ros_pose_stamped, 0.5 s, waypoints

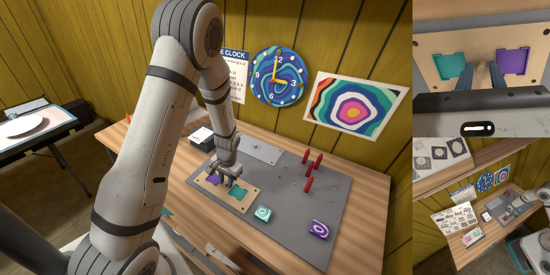R 457 152 31, 0 0 -100, -24 97 0, 29. Camera 114 -206 660, 46 63 -63, 79 -61 -4
pose: {position: {x: 0.4574, y: 0.1522, z: 0.0315}, orientation: {x: -0.121, y: 0.993, z: -0.002, w: 0.001}}
gripper: {position: 0.0291}

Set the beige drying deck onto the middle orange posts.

pose: {position: {x: 0.4574, y: 0.1521, z: 0.0286}, orientation: {x: -0.121, y: 0.993, z: 0.003, w: 0.001}}
gripper: {position: 0.0001}
